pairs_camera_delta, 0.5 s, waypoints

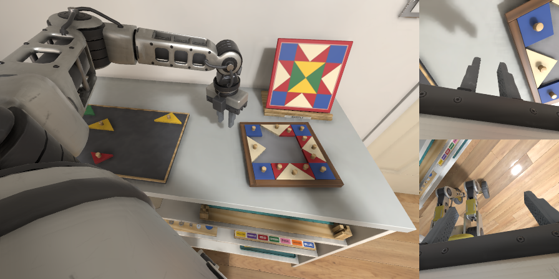R 377 190 82, 0 68 74, 78 47 -43, 110. L 53 -61 562, 6 61 79, 78 46 -42, 29. Base. Head 39 47. Camera 1247, 0 -68 -74

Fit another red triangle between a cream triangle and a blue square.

R: position x=+0 y=+0 z=+0 rotation rx=+0.0 ry=+0.1 rz=+0.0 | L: position x=-181 y=+4 z=-3 rotation rx=-1.5 ry=-3.8 rz=-2.2 | base forward=+0 left=+0 turn_left=+0.0 | head pan=-0.1 tilt=+0.0
